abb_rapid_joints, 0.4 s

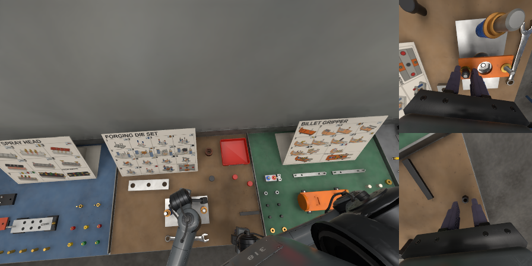R joints -15 35 -84 101 25 -62 8, -9 -112 52, 0 0 -100, -82 57 0, 30. L joints -14 1 -44 91 44 -77 51, 246 31 94, 0 0 -100, -77 63 0, 26. Torso joints 768. Base. Head -29 69. Camera 209 -27 996, 32 -17 -93, -48 -88 0
T_ROB_R: MoveAbsJ [-14.8,35.3,-84.1,100.8,25.0,-62.2,7.6], vmax, fine, tool0;
T_ROB_R: g_MoveTo 30.2;
T_ROB_L: MoveAbsJ [-14.1,0.8,-44.1,91.4,43.8,-77.0,50.9], vmax, fine, tool0;
T_ROB_L: g_MoveTo 26.1;
Set_torso [768.2];
Set_base [0.0,0.0,0.0];
Set_head [-28.7,68.6];

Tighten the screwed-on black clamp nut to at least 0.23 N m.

T_ROB_R: MoveAbsJ [-14.8,35.2,-84.1,100.6,24.9,-62.1,7.6], vmax, fine, tool0;
T_ROB_L: MoveAbsJ [-16.8,-8.9,-37.1,88.3,60.5,-70.4,76.2], vmax, fine, tool0;
